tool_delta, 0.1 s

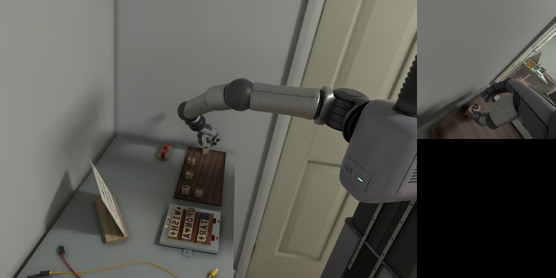R 83 645 1144, 0 97 24, 97 -6 22, 29, tips 13 18 104, 20 60 105, 5 60 105, -9 34 55. Base. Camera 1495, 7 48 88, 99 -14 0

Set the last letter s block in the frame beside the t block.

R503501502500501499499t500500500i500500500m500500500r500500500 B500500500
